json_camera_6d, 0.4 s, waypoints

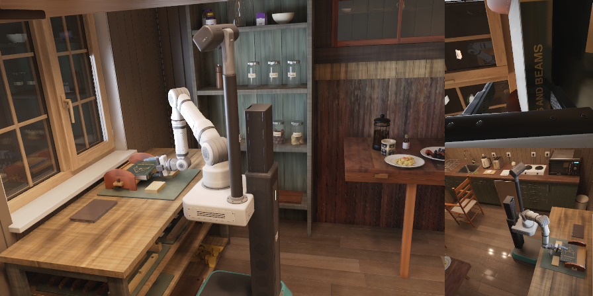R -423 112 2160, -94 12 32, 20 95 25, 81. Base. Camera 839, -7 -95 -31
{"arm": {"position": [-0.423, 0.112, 2.160], "rotation": [0.276, -0.305, 0.912, 0.204, 0.945, 0.254], "gripper": 0.081}, "base": [0.000, 0.000, 0.000]}

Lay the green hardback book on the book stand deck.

{"arm": {"position": [-0.397, 0.113, 2.151], "rotation": [0.275, -0.304, 0.912, 0.206, 0.945, 0.253], "gripper": 0.080}, "base": [0.000, 0.000, 0.000]}
